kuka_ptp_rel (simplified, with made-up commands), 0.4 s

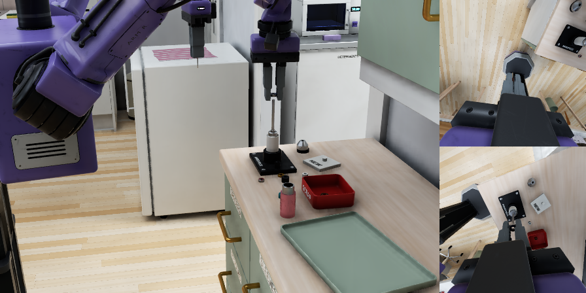R joints 140 17 47 91 -15 -83 -4, 508 -71 164, 2 6 -100, 96 -27 0, 14. L joints 152 41 53 114 -15 -101 87, 403 157 217, 0 0 -100, 0 -100 0, 5. Torso joints 776. Base. Camera 90 -1077 467, 26 89 -36, 96 -29 -2

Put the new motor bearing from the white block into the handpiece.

R: PTP_REL {A1 -0.15, A2 -0.09, A3 -0.10, A4 0.01, A5 -0.16, A6 0.29, A7 -0.11}
R: GRIP(0.0)
L: GRIP(0.0)
